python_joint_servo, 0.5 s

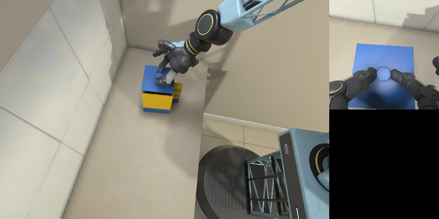R joints 62 27 32 122 33 11 19, 641 -295 228, 52 4 -85, 7 -100 0, 21, tips 0 -24 175, 30 96 176, 0 20 177, -30 94 176. Torso joints 523. Camera 602 145 811, 0 -44 -90, -99 -13 6
arm.servo_j([1.079, 0.473, 0.555, 2.138, 0.579, 0.190, 0.330])
arm.gripper.move(0.021)
arm.move_thumb(0.000, -0.024, 0.175)
arm.move_index(0.030, 0.096, 0.176)
arm.move_middle(0.000, 0.020, 0.177)
arm.move_ring(-0.030, 0.094, 0.176)
torso.move(0.523)

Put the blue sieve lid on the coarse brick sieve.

arm.servo_j([1.078, 0.500, 0.553, 2.135, 0.572, 0.181, 0.319])
arm.gripper.move(0.007)
arm.move_thumb(0.000, -0.014, 0.172)
arm.move_middle(0.000, 0.004, 0.171)
